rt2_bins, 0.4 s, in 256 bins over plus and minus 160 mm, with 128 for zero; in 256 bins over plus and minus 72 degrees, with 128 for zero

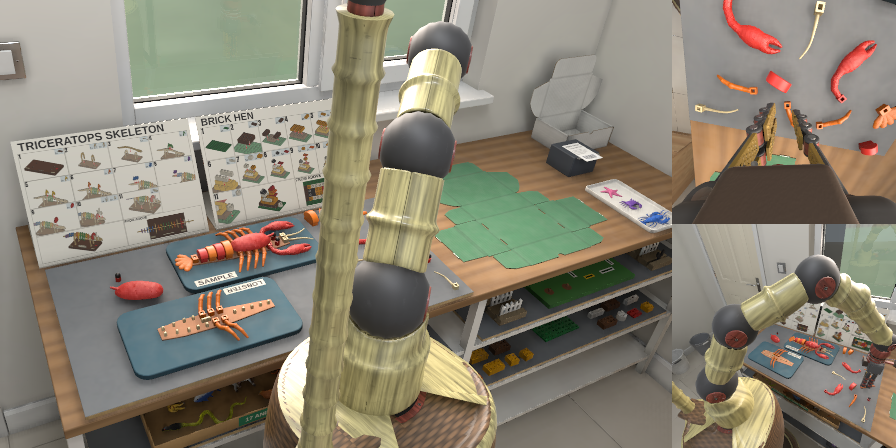R 380 -526 81, 0 1 -100, 100 0 0, 26. Base. Camera -407 604 1000, 56 -61 -56, -69 -72 9

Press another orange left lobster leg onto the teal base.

0 128 128 120 128 128 128 205 128 128 128
